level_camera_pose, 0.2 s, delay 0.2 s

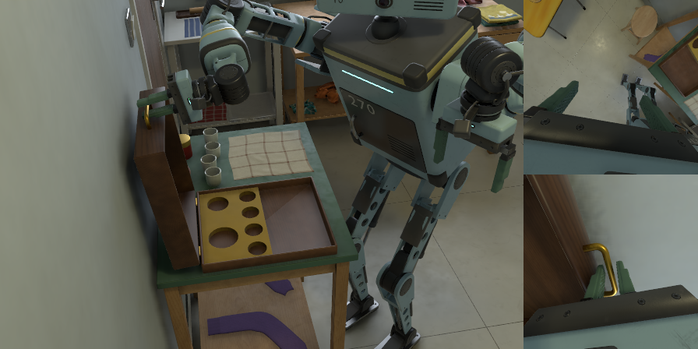R -302 593 1056, -98 18 -12, -18 -98 -3, 21. L 341 594 772, 0 100 0, -63 0 78, 110. Base. Camera 998, -3 60 80, 100 6 0
R425648514402518488482402497021 L585648443500600500437500578110 B500500500

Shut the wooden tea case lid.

R424648514402518488482402497000
